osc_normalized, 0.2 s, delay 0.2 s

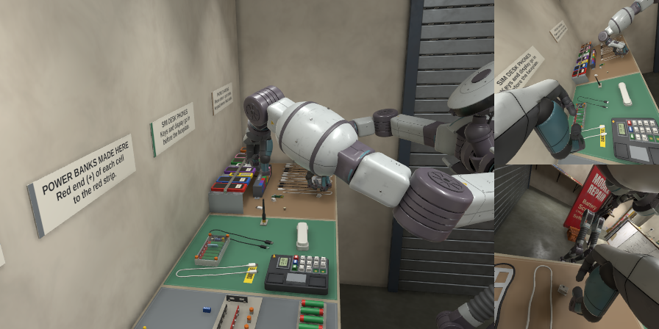R 649 -482 39, 0 1 -100, -87 50 0, 4, tips 24 41 133, 27 76 136, 9 54 92. L 800 247 383, 0 0 -100, -50 87 0, 10, tips 24 -37 133, 26 -80 136, 9 -55 93. Base. Camera 599 1330 773, 20 -93 -31, -98 -20 -4

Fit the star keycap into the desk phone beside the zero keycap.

[-0.009, -0.080, -0.085, -0.005, 0.002, 0.007, 0.85, 0.001, -0.011, 0.000, -0.006, 0.020, -0.001, 0.000, 0.000, 0.000, 0.000, 0.000, 0.000, 0.000, 0.000, 0.000, 0.83, 0.000, 0.000, 0.000, 0.000, 0.000, 0.000, 0.000, 0.000, 0.000, 0.000, 0.000, 0.000]
